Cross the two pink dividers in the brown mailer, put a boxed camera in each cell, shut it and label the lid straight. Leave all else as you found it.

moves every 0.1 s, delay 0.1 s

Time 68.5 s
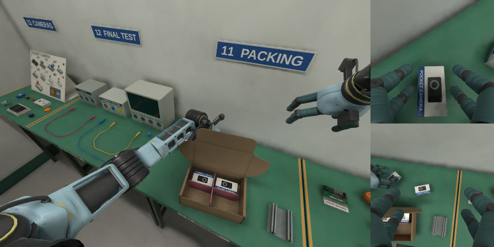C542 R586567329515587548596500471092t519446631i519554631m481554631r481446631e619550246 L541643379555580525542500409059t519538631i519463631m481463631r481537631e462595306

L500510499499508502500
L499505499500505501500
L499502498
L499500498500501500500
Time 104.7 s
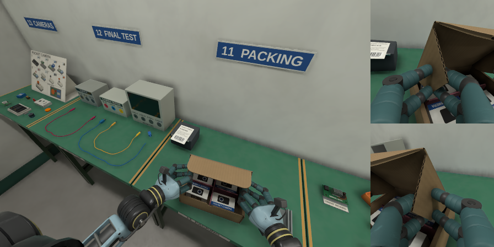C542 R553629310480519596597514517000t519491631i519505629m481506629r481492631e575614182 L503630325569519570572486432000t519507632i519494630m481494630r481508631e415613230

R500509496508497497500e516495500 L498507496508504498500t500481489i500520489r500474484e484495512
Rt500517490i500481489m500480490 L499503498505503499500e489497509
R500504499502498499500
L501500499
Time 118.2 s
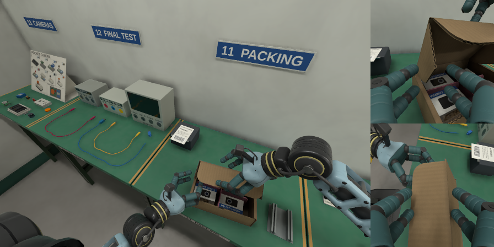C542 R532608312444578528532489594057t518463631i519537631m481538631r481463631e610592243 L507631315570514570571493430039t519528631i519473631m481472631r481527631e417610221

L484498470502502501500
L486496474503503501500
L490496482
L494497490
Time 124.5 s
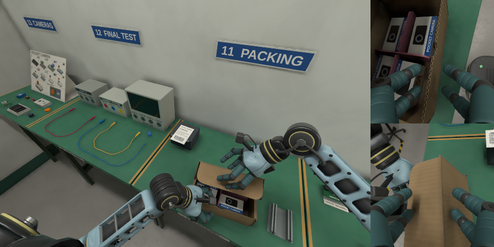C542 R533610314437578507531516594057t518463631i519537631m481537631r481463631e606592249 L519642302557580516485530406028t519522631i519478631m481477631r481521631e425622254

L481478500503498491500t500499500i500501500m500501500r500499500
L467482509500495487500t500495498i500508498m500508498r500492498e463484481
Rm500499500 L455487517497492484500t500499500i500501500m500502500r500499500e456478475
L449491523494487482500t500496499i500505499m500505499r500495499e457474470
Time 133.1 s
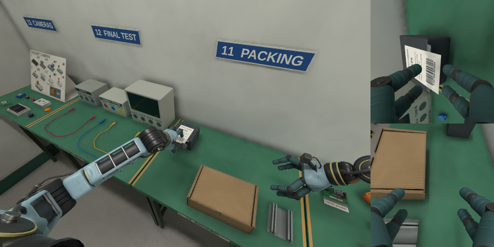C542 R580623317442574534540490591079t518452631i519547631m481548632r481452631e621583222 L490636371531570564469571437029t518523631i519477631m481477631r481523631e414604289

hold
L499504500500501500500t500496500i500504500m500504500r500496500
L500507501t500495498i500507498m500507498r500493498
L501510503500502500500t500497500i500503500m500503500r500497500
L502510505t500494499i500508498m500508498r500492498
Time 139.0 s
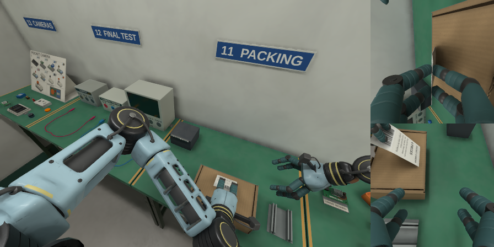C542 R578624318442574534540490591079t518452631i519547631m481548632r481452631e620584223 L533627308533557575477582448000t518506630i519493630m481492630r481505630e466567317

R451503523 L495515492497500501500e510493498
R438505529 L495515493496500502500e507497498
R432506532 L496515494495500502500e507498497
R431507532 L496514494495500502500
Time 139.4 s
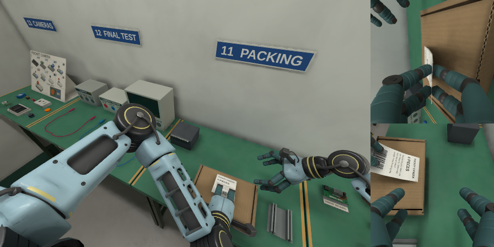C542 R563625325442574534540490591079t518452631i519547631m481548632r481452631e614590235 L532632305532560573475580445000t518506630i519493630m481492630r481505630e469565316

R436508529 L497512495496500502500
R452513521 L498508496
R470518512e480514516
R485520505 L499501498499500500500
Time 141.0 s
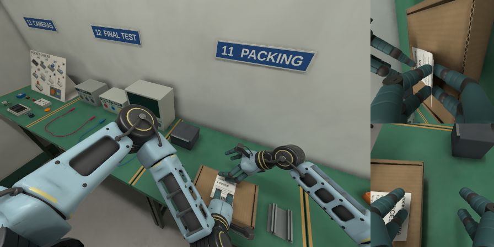C542 R542634335442574534540490591079t518452631i519547631m481548632r481454631e604597245 L531636304531564570474577441000t519506630i519493630m481493630r481506630e469566316

R492501483
R492502483r500496500
R492502483r500495500
R494504486
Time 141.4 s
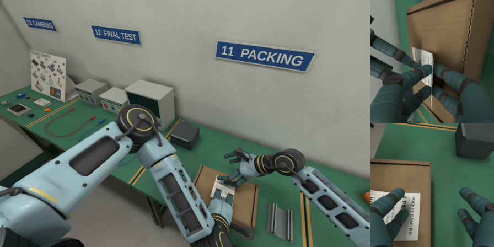C542 R540634330442574534540490591079t518452631i519547631m481548632r481454631e605597242 L531636304531564570474577441000t519506630i519493630m481493630r481506630e469566316

R495506490
Rr500493499
hold
Rr500489499
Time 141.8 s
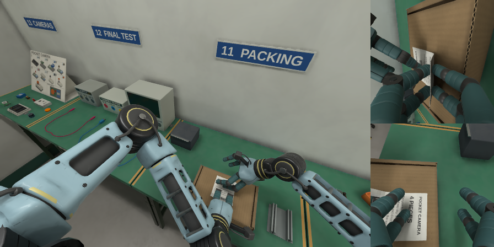C542 R539634328442574534540490591079t518452631i519547631m481548632r481458631e606598241 L531636304531564570474577441000t519506630i519493630m481493630r481506630e470566316

Rr500487499
Rr500486499
Rr500485499
Rr500484499 Lt500499500i500503499m500503499r500498499
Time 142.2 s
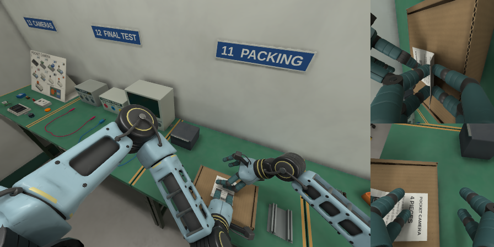C542 R539634328441574534540490591079t518452631i519547631m481548632r481458631e606598241 L531636304531564570474577441000t519506630i519493630m481493630r481506630e470566316

Rr500483499 Lt499500500i500501500m500499500r500499500
Rr500482499 Lt500502500i500498500m500498500r500502500
Rr500482498 Lt500505500i500496500m500496500r500504500
Rr500482498 Lt500509501i500492500m500493500r500509501
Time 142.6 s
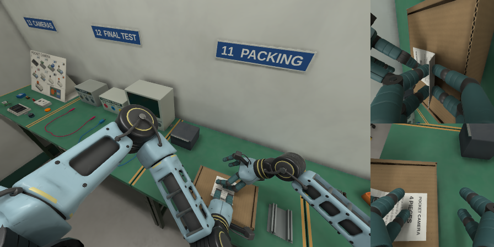C542 R539634328441574534540490591079t518452631i519547631m481548632r481454631e606597241 L531636304531564570474577441000t519507630i519491631m481491631r481506630e470566316

Rr500484498 Lt500511501m500493500r500511501
Lt500510501m500496500r500512501
Lt500509501r500511501
Lr500509502
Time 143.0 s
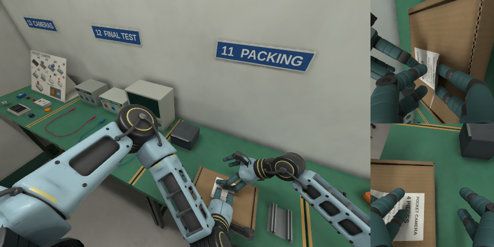C542 R539634328441574534540490591079t518452631i519547631m481548632r481452631e606598242 L531636304531564570474577441015t519516630i519485631m481484631r481515629e470566316

Lt500500501i500504499m500503499r500500501
Lt500494499i500508498m500507498r500492499
Lm500506498r500491498
hold
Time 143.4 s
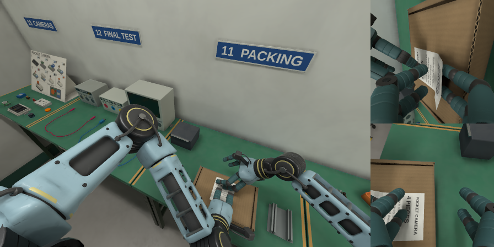C542 R539634328441574534540490591079t518452631i519547631m481548632r481452631e606597242 L531636304531564570474577441010t519515630i519489630m481488629r481514629e470566316

Lt500499500m500501500r500498500
Li500499500r500500501
Rr500485497 Lt500501501m500499501r500501501
Li500498501m500498501r500503501
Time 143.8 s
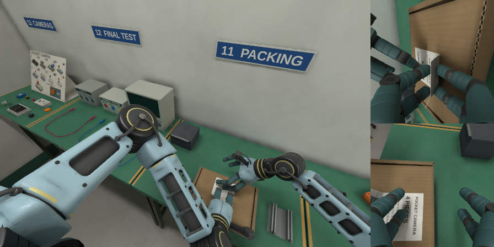C542 R539634328441574534540491591079t518452631i519547631m481548632r481449631e606597241 L531636304531564570474577441005t519512629i519491629m481490629r481510629e470566316

Rr500488497 L499500499t500502501i500498501r500503501
Rr500489498 L498499496m500498501e503498499
Rr500490498 L496498492t500502501i500498501r500503502e507494498
Rr500491498 L494497488e510492497
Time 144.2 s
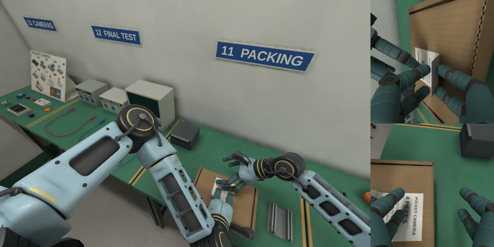C542 R539634328441574533540491591079t518452631i519547631m481548632r481448631e606597241 L531636303531564570474577441008t519514630i519489630m481488630r481512629e470565316

Rr500494499 L493498486r500502501e512494495
Rr500498500 L492499484m500499500e512493496
Rr500503501 L492499484e513495494
Rr500509503 L492499484i500499500e513495494
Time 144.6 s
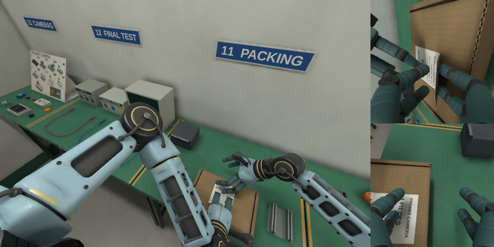C542 R538635327441574533540491591079t518452631i519547631m481548632r481436628e606598241 L529636299531564570474577441011t519515631i519488631m481487630r481515631e474563314

Rr500515504 L493499485e511496495
Rr500519505 Le508497496
Rr500523505
R500503500r500525505 L498498496
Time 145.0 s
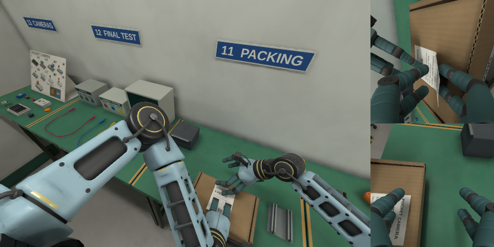C542 R538635327441574533540492591079t518452631i519547631m481548632r481436628e606598241 L527636295531564570474577442012t519516631i519487631m481487630r481516632e477562313

Rr500527504 L498498497
Rr500528503 Lr500498499
Rr500527502 Lt500501500i500497500m500498500r500500499
Rr500522501 Lm500497501r500501500
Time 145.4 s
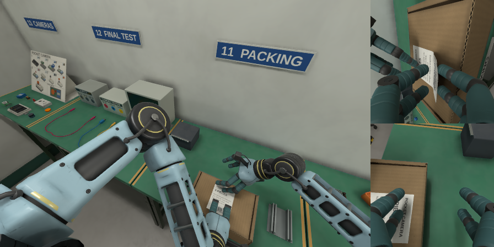C542 R539635327441574533540492591079t518452631i519547631m481548632r481451631e606598242 L527636295531564570474577441011t519515631i519487631m481487630r481515631e478562314

hold
Rr500512501 L500501502
Rr500508501 L499501502
Rr500503501
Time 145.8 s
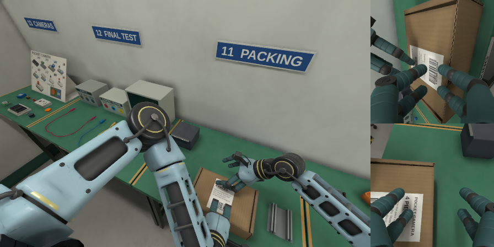C542 R539635328441574533540491591079t518452631i519547631m481548632r481464631e606598242 L527636295531564570474577441015t519516631i519485631m481485631r481515631e477562313

Rr500498501
Rr500496501
Rr500493501
Rr500491501 Lt500502500i500498500m500498500r500502500
Rr500489500 L498497503500499501500t500504500i500495500m500496500r500505500e501493500
Rr500487500 L495492507501498501500m500496500r500504500e501483501
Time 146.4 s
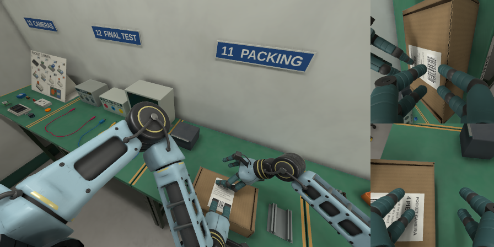C542 R539635328441574534540491591079t518452631i519547631m481548632r481464631e606598241 L527636295531564570474577441017t519517631i519484631m481483631r481516631e477561313

Rr500485500e500501498 L490483516502496503500e495473503
Rr500484500 L483472527502494505500
Rr500482499 L480467541502493505500
Rr500480499 L479468553502494504500
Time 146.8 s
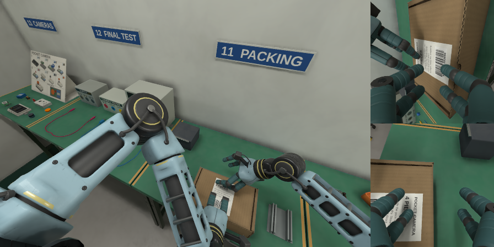C542 R539635328441574534540490591079t518452631i519547631m481548632r481461631e606597241 L523630301525564572474576441024t519520631i519480631m481480631r481520631e473552315

Rr500479498 L483475563501498501500e443467513
Rr500480498 L488484569500501499500e437477511
R498505495r500481497 L489489572499504497500
R497502491r500483497 L487490573499505496500
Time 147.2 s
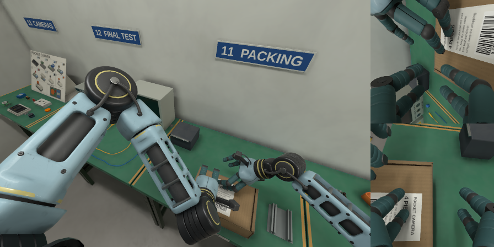C542 R539634328441574534540491591079t518452631i519547631m481548632r481452631e606597241 L519622322523564573474576441024t519520631i519480631m481480631r481520631e454542319

R495501486r500486498 L482487569499505496500
R493501482r500492499 L477483562499504496500e439491493
R492501479r500499500 L477482550e443502493
R491501478r500503500 L480485536500502498500e456507493
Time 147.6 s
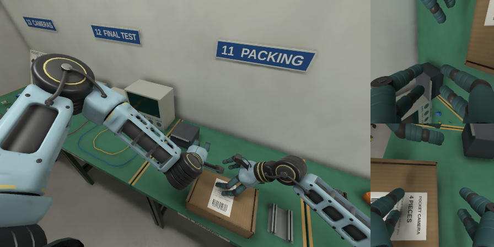C542 R537634323442574534540490591079t518452631i519547631m481548632r481440630e608597238 L513618344529565571474576441024t519520631i519480631m481480631r481520631e434539317

R491501478r500505501 L487490522e473506495
R491501478r500506501 L494495511
R491501478r500506501
R491502478r500505501
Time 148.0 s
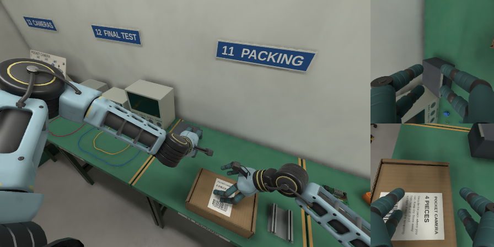C542 R535634317442574534540489591079t518452631i519547631m481548632r481447631e610598234 L509615351531564570474577441024t519520631i519480631m481480631r481520631e427540316

R494492481r500503500
R499477486r500501500 L499500499
R517466489
R541466489
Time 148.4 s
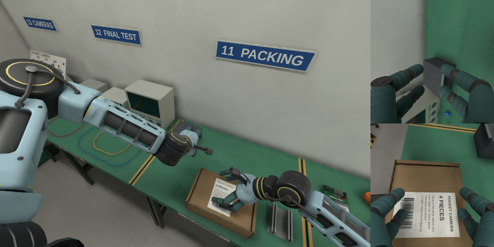C542 R533631311442574535540489591079t518452631i519547631m481548632r481452631e612595231 L509615352531564570474577441024t519520631i519480631m481480631r481520631e427540316

R560472487
R570477486
R564481488
R550486491
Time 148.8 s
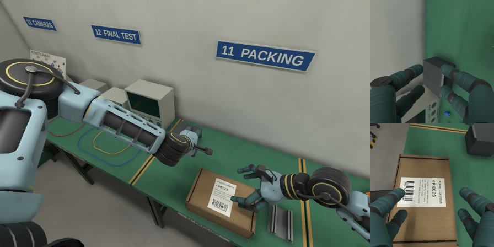C542 R552622307442574535540489591079t518452631i519547631m481548632r481452631e621584220 L509615352531564570474577441024t519520631i519480631m481480631r481520631e427540316

R531491494
R516495497
hold
hold
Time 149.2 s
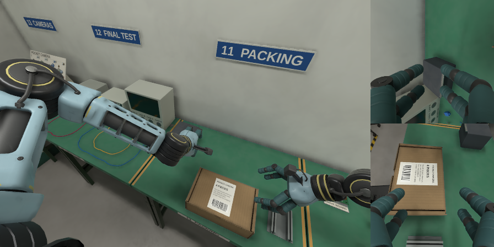C542 R562619306442574534540489591079t518452631i519547631m481548632r481452631e623579216 L509615352531564570474577441024t519520631i519480631m481480631r481520631e427540316

R500500499
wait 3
L499499498
hold
hold
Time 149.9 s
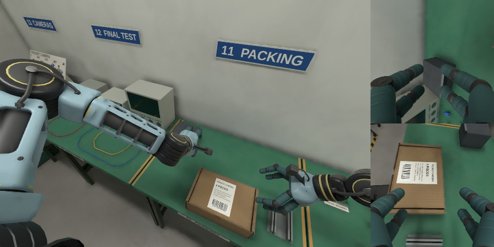C542 R563619306442574534540489591079t518452631i519547631m481548632r481452631e623579215 L509615351531564570474577441024t519520631i519480631m481480631r481520631e427540316

L499499498
hold
L499499499
hold
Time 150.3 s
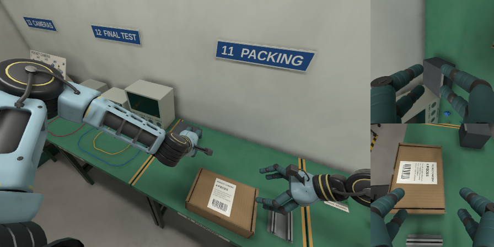C542 R563619306442574534540489591079t518452631i519547631m481548632r481452631e623579215 L509615351531564570474577441024t519520631i519480631m481480631r481520631e427540316

hold
hold
hold
hold
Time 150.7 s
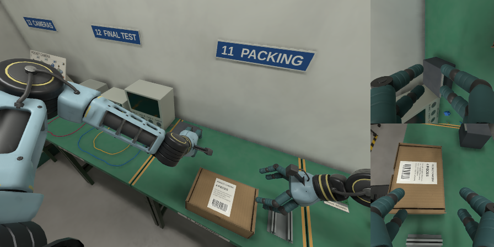C542 R563619306442574534540489591079t518452631i519547631m481548632r481452631e623579216 L509615351531564570474577441024t519520631i519480631m481480631r481520631e426540316

done
